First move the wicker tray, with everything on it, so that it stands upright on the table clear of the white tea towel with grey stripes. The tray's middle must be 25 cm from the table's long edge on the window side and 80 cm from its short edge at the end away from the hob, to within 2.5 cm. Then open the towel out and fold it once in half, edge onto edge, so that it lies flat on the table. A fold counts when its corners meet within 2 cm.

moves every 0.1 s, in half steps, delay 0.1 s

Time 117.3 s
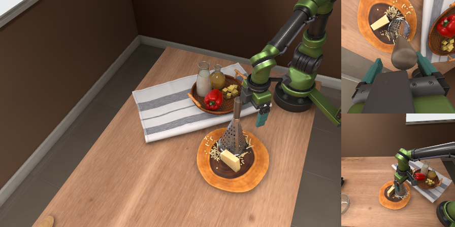C550 R550693398500600500467500594094e604611449

hold
R504496511500502500500
R512492527499504502494
R517486552497508500500
R521482576496510499494
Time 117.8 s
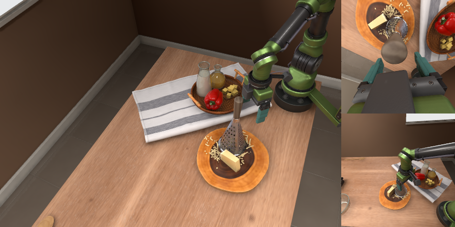C550 R552691404500600499470501595088e608611454

R519484579494518501500
R510492567490526502494
R502498561488532503500
R500500564488534503494
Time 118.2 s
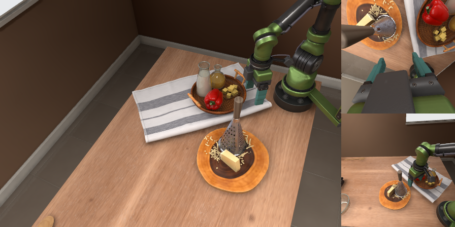C550 R555689420497600492487508599076e620611464

R499500568489536501500
R499504571489534501494
R500508577488534503500
R502512581488534503494
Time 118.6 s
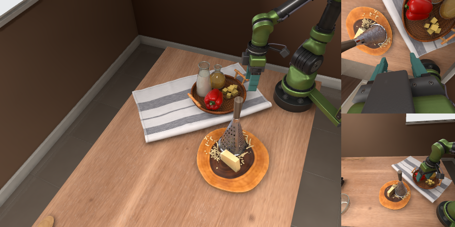C550 R555690435493598483513517598064e630613469

R503512577488534503500
R503512569489534501495
R503514567490534502500
R502516568490534502495
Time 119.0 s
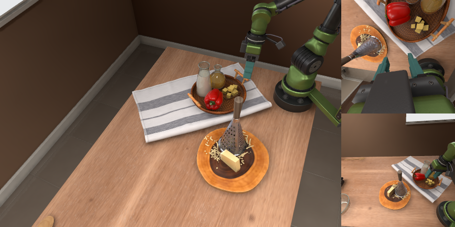C550 R555693451486596477536527589053e638616471

R504518572488534503500
R505520573488534503495
R507522575489534501500
R506522576489534501495e503500500
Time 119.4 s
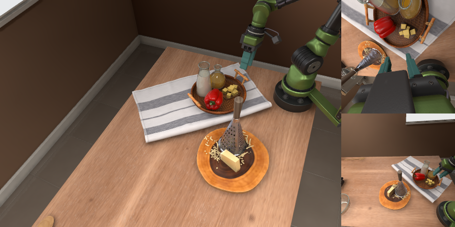C550 R556697466478593472557536574043e641617470

R505522573488534503500
R505524568489532504495
R504530565490530502500
R505536558492528501497
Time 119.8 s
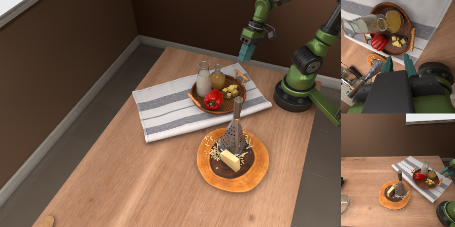C550 R557703481469590470572543555033e639616470

R505548545494520501500
R505564529497508500500
R505572519e414482505
R504564511e419486502
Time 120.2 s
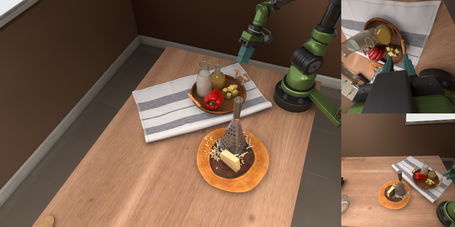C550 R558715488466589470576545547030e625613472

R504548508e450496514
R502526504e482502516
R502510501
hold
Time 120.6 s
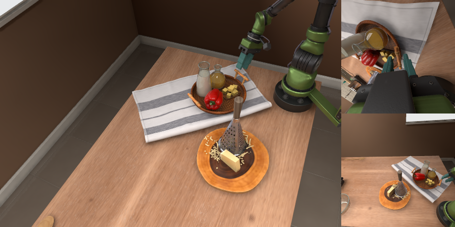C550 R559722489466589470576545547030e619613474

hold
R495510493498500499500
R491524485495498496500
R488532483
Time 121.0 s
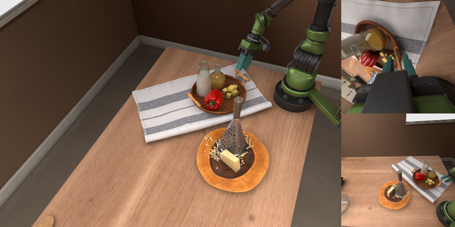C550 R558725488467589469576545547030e619614479

R487534484
R487534487
R487534487
R489534488
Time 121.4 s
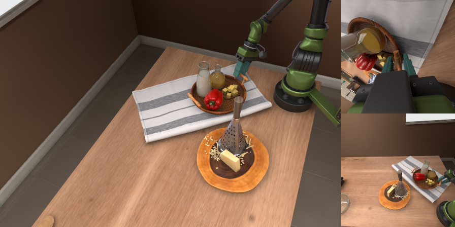C550 R555732485468589468576545547030e617618490

R489534488e488524550
R489532488e490526548
R489526491e487522538
R494516495
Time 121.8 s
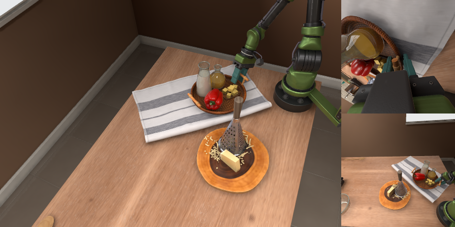C550 R553739482468589468576544547030e615623499

hold
R498504499500500500470
hold
hold
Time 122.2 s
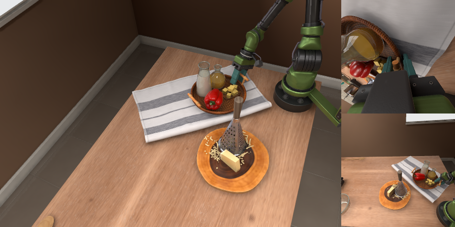C550 R553739482468589469577544547030e614623499

hold
hold
hold
hold
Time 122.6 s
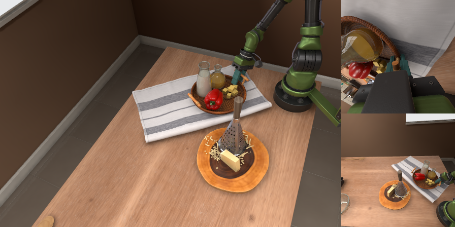C550 R553740482469590469577543547015e613622499

hold
R497488500
R497476500
R496464499e542496490
